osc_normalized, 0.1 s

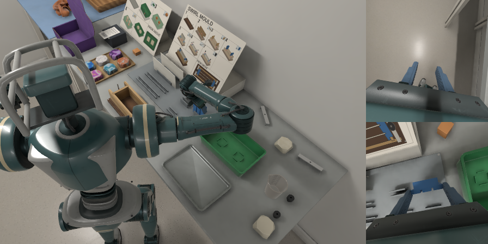R 350 -452 90, 18 -29 -94, -85 -53 0, 78. L 391 364 146, 32 13 -94, 37 -93 -1, 45. Base. Camera -482 -266 1087, 60 -8 -80, -12 -99 1

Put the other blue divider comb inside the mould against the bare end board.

[0.006, 0.006, 0.094, 0.000, 0.000, 0.000, -0.24, 0.000, 0.000, 0.000, 0.000, 0.000, 0.000, 0.18, 0.000, 0.000, 0.000]
